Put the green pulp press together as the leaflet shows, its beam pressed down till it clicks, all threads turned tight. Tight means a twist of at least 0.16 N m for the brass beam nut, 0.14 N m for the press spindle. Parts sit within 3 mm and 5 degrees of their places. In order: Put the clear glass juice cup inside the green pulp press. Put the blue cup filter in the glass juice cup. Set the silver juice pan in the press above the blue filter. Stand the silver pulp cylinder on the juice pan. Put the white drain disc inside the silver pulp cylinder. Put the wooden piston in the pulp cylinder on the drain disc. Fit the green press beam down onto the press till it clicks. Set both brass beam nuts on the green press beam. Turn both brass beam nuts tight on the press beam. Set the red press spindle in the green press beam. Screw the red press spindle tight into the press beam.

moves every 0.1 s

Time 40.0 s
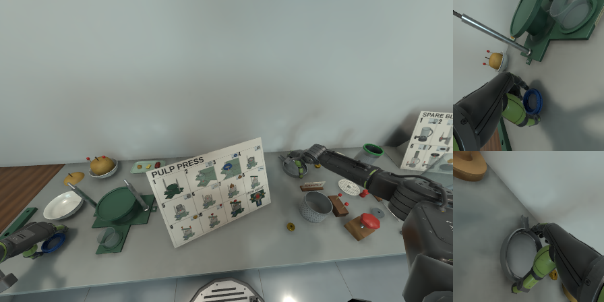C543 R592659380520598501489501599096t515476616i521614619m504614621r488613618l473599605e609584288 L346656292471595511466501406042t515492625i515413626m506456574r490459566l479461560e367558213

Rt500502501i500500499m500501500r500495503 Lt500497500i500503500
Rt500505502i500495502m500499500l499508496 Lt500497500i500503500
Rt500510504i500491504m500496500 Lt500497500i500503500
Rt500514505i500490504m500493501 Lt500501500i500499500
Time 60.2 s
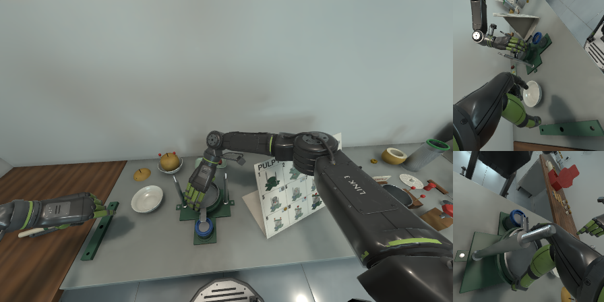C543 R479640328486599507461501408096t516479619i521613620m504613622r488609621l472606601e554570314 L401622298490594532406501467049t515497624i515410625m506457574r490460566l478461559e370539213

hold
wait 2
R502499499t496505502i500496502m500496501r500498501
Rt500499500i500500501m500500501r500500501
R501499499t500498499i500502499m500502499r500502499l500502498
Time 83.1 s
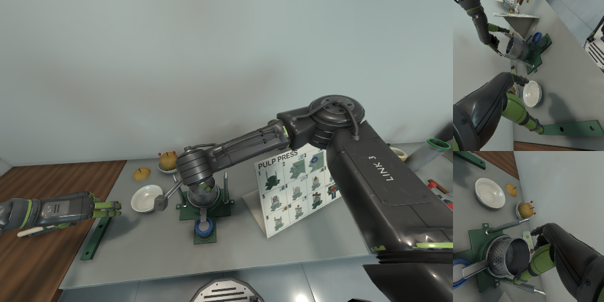C543 R475613327526593525430501571072t515488623i515606624m506544575r489540568l478539562e554548314 L401621298490594532406501467096t515512623i523395624m506394625r490460566l478461559e370539213

R504494500500501500500t501511502i500489502r501500498l501500497 L500498506t500488502i500512501m500512500
R509485502500503500500t500511501i499482502 L498498518
R517477505499507501500t500512500i500484501 L496498531500499500500t500486501i500512500m500511500
R528474508498512502500t500510500i500488500 L494497543500498500500t500490500i500510500m500512500
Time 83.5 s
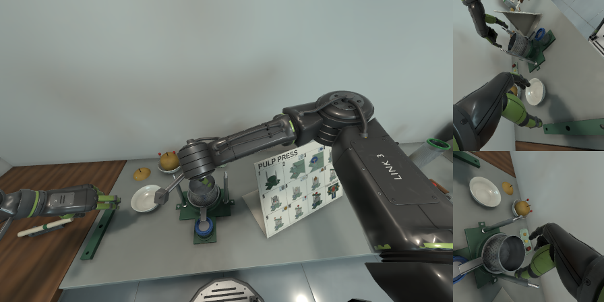C543 R479608329527594523434501575052t515500624i515589626m507544574r490540566l479539560e557545314 L400620306490594532406501466078t515500625i523407626m506405625r490460566l478461559e368545218

R536473511498515503500t500512500i500489500 L495497550500494500500t500491499i500511500m500512500
R539473512498516503500t500513500i500488500e529485493 L497497551500489500500t500491500i500511500m500512500
R540474511498517502500t500511500i500488500 L500497548501484501500t500490500i500509500m500510500
R539475511498517502500t500510500i500495500 L503496542501482501500t500496500i500504500m500505500
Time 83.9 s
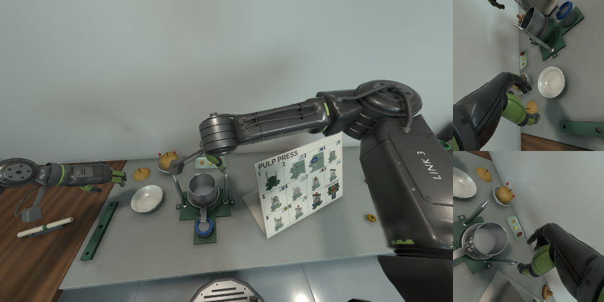C543 R495597333527595513454501589031t515514624i515575625m507544574r490540566l479539559e571539310 L397620328485594530412501452053t515488625i523421626m506420626r490460566l478461559e367572231

R539476511497517503500t500509500i500495500 L505496535501481501500t500498500i500503500m500504500
R539476511497517503500t500501500i500495500 L505497530501481501500t500497500
R539476511498516502500t500502500i500498500 L506497526500481500500t500499500i500502500
R537477510498515502500t500502499i500497499e522491488 L506497523500481500500t501492499i500505499m500504499r500500499l501500499
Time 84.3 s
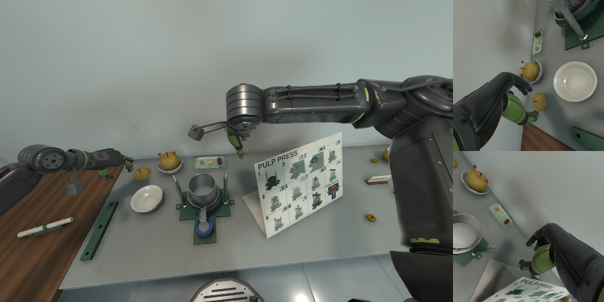C543 R510588338525597504475502597022t515520625i515570626m507544574r490540566l479539559e583537306 L398619340478594525427501431046t515485625i523423626m506424625r490460566l478461559e371582243

R532481509498513502500t501508499i501493499m500500498r500501498l500501499e518492489 L506497521501481501500t500498500i501500500m501500500r500500501l501500501
R524485507499510501500t500501500i500499500m499500500r500501500l500501500 L507498519501481501500i500499500m500499500r500500501
R515490504499506501500t500504499i500497499m500500499r500500499l500500499 L507498518500481500500
R507496501t499499501i499505501m500500501r500500501l500500501 L506498517500481500500i500499500m500499500
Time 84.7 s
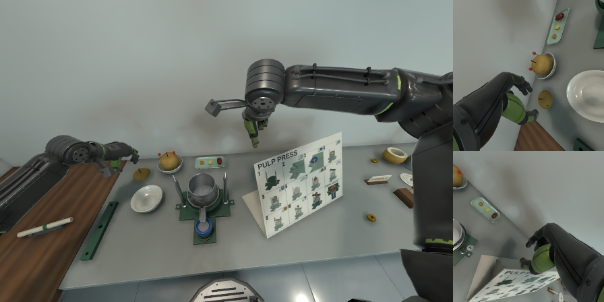C543 R522580341522598497493505600016t515524624i516566625m506544573r490541565l478539559e589534302 L400619351471594516453501412043t515482625i524424625m506424625r490460567l479461560e375588253

R502499499500501500500m500500501 L506498516500481500500r500500499
Rr500500501 L507498516501481500500
Rt500499500i500501500 L507498515501481500500
L506498514500482501500
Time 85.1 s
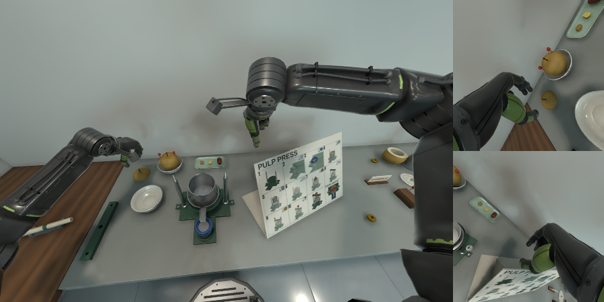C543 R522580341522598497494505600018t515524625i515570626m506544574r490540566l478539560e589534302 L403618358469595507481501402044t515482625i524424625m506424625r490460566l479461560e382592263

L506498514500482501500
L507498514500481500500
L507498513500481500500e520499525
L507498513500481500500
